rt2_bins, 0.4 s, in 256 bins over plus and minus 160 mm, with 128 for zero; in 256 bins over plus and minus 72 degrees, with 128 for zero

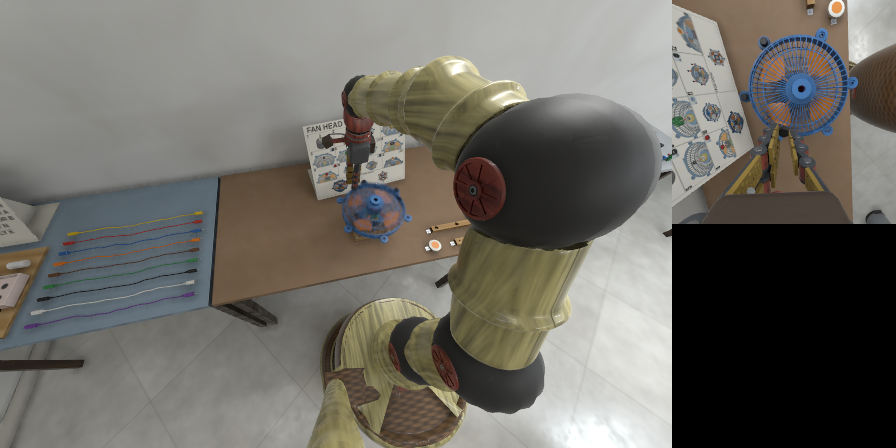R 522 50 236, 0 -1 -100, -100 3 0, 15. Base. Camera 42 182 792, 51 -8 -86, -15 -99 0

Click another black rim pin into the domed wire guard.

0 138 157 94 128 128 128 255 128 128 128
